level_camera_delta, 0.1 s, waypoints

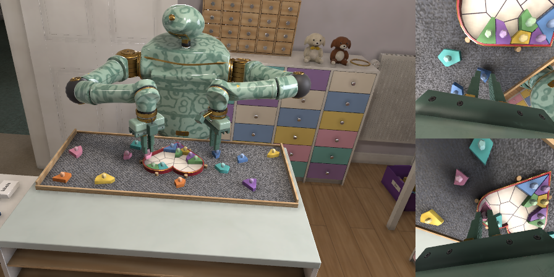R -168 660 1030, 1 100 0, 78 0 62, 13. L 67 675 1105, 0 100 0, -49 0 87, 20. Base. Camera 734, 3 51 86, 100 -6 0

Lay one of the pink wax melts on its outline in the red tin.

R500515500500501500496 L505515505499499500500 B500499500
